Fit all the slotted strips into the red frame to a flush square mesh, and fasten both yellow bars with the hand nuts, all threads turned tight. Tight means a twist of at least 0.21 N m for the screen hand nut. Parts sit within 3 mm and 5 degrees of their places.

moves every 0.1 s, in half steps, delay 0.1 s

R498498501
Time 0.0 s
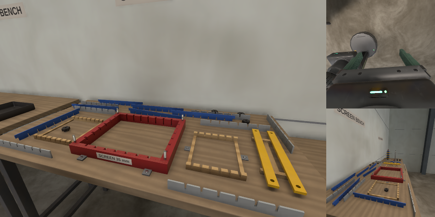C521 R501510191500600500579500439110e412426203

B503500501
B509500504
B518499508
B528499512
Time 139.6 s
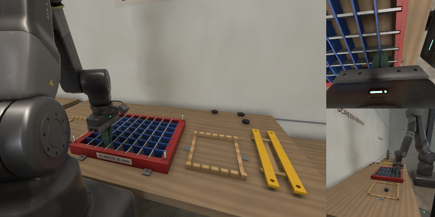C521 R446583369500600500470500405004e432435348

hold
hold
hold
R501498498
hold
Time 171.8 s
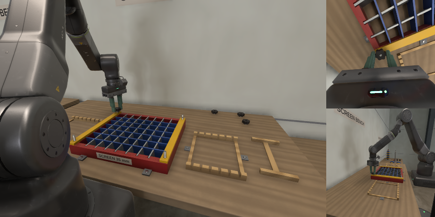C521 R437574433500600500424500435031e430449368

R502502499500580500500
R502502499500546500500
hold
hold
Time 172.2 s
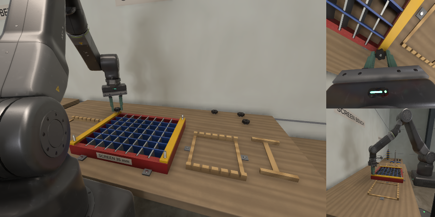C521 R437574433500600500406500467031e430449368

hold
R502502499500502500510
R502502499500502500508
R502502499500500500500
hold
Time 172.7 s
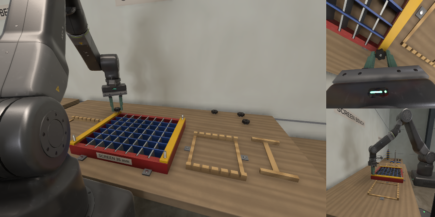C521 R438574433500600500405500467040e430449369

hold
hold
R501496496500484500500
R501496496500456500500
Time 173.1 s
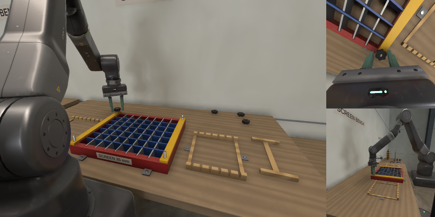C521 R438574433500600500407500463039e430449369

R501496496500424500500
R501496498500398500500
R501498498500386500500
R501498498500380500500
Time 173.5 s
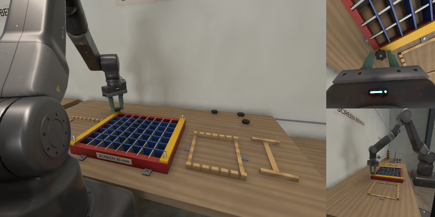C521 R438574433500600500451500413039e430448368

R501500498500380500500
R501498498499380502500
R501498498499380502500
R501498498500380500500
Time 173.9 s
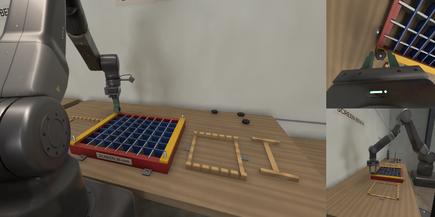C521 R438574433500600500538500407039e430449368

R501498498502378501500
R501498498500378500500
R501498498500380500500
R501500498500380500500
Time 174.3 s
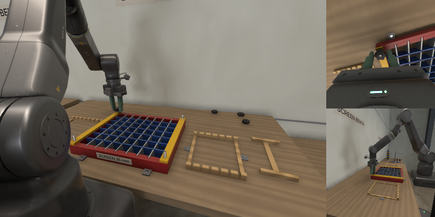C521 R438574433500600500596500472039e430448368

R501500496500380500500
R501498496500380500500
R501498498500380500500
R501498498500378500500
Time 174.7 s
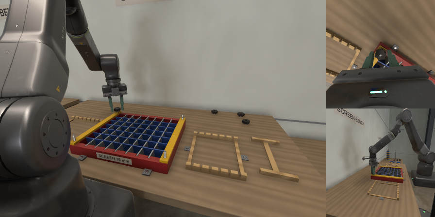C521 R438574433500600500582500557039e430448368

R501498498500378500500
R501498498500380500500
R501498498502380501500
R501500498502380501500
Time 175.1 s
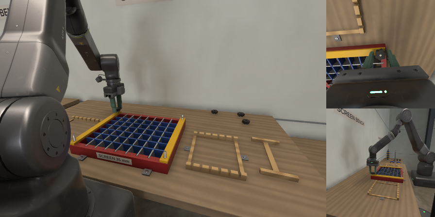C521 R438574433500600500507500600039e430448368

R501498498500380500500
R501498498500380500500
R501498498500378500500
R503498497500378500500
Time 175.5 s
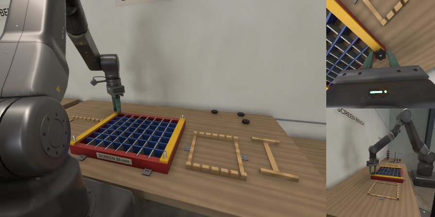C521 R438574433500600500427500568039e430448368

R501498498500390500500
R501498498500410500500
R501500498502440501461
R501500498502472501500
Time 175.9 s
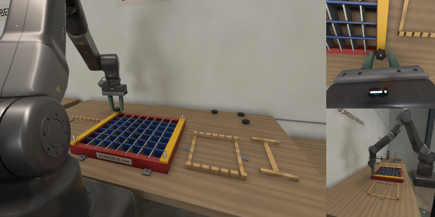C521 R438574433500600500400500508039e430448368

hold
hold
hold
hold
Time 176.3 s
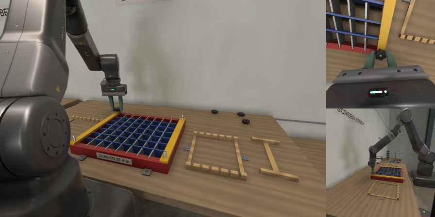C521 R437574433500600500400500505032e430448368

R503498497500516500500
R503498497500544500500
R503498497500576500500
R501498498500602500500
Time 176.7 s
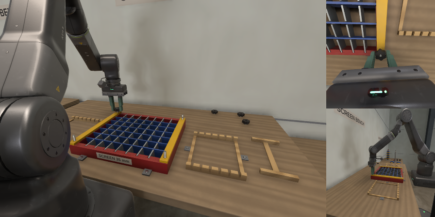C521 R437574433500600500406500535032e430448368

R501498498500616500500
R501498498500620500500
R502498499500620500500
R502498499500622500500
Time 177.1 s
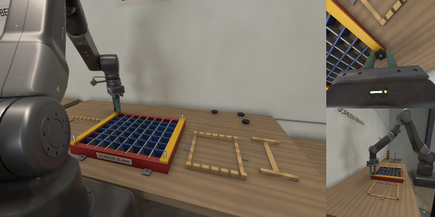C521 R437574433500600500466500594032e430449368

R502498499500622500500
R502498499500620500500
R502498499500620500500
R502498499500622500500
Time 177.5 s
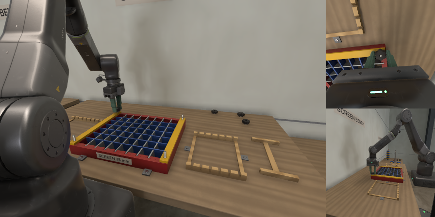C521 R437574433500600500552500585032e430449369

R502498499500622500500
R502498499502620501500
R502498499502620501500
R502498499500620500500
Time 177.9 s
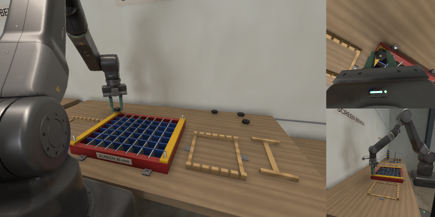C521 R437574433500600500599500512032e430449369

R502498499500622500500
R502498499500622500500
R502498499500620500500
R502498499500620500500
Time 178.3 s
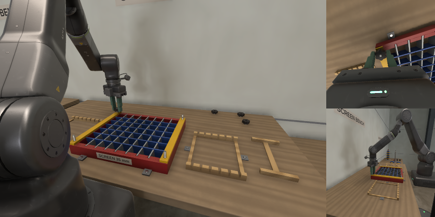C521 R437574433500600500572500430032e430449369

R502498499500622500500
R502498499500622500500
R502498499500620500500
R502498499500620500500
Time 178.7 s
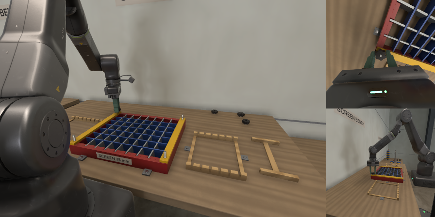C521 R437574433500600500491500400032e430449369

R503498497500620500500
R503498497500620500500
R503498497500610500500
R502498499500592500500
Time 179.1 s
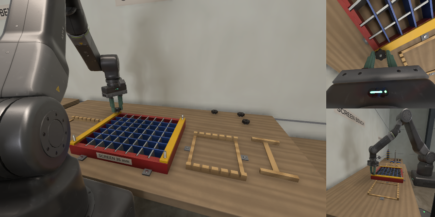C521 R437574433500600500418500442032e430449369

R502498499500562500500
R502498499500528500500
R502498499500508500500
hold
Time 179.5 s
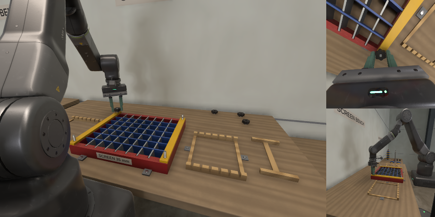C521 R437574433500600500405500468032e430449369

hold
R503498497500498500510
R503498497500498500507
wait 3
R501498498
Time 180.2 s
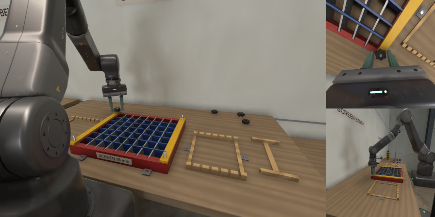C521 R438574433500600500405500468039e430449369

R501498498500484500500
R501498498500456500500
R501498498500424500500
R501498498500398500500
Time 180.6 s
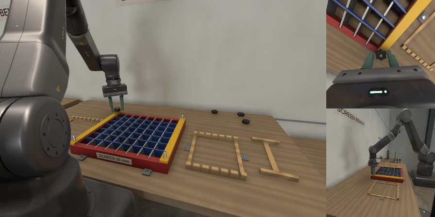C521 R438574433500600500415500448039e430449369

R501498498500384500500
R501498498500380500500
R501498498500380500500
R501498498500380500500
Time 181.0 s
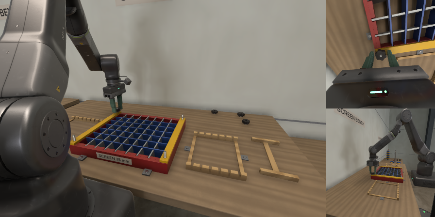C521 R438574433500600500483500401039e430449369

R501500498500380500500
R501500498500380500500
R501498496500378500500
R501498496500378500500
